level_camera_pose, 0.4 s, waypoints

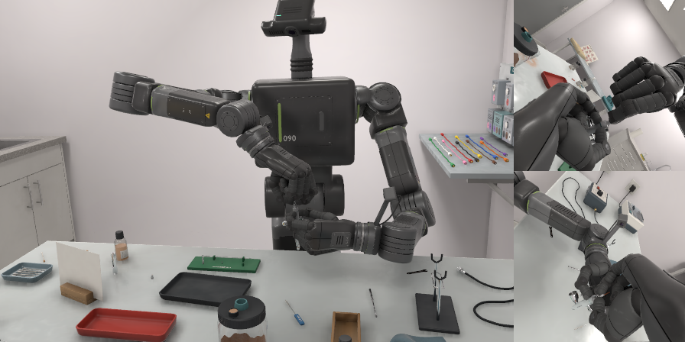R 68 314 934, 5 100 -2, 91 -6 -40, 0, tips 18 37 105, 19 54 108, 7 43 64, -9 41 58, -21 40 52. L 60 329 943, -69 -18 70, 71 0 70, 0, tips 18 -35 106, 19 -54 108, 7 -45 63, -10 -43 56, -22 -42 51. Base. Camera 502, -1 24 97, 100 4 0
R517578484505600498591494460000t500500500i500500500m500500500r500500500l500500500 L515582486431482570571500570000t500500500i500500500m500500500r500500500l500500500 B500500500

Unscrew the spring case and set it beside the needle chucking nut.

R517578484507600501598493516001t501510495i503489493m500501498r499501499l500501499 Lt503480488i505521482r500501501l501500500
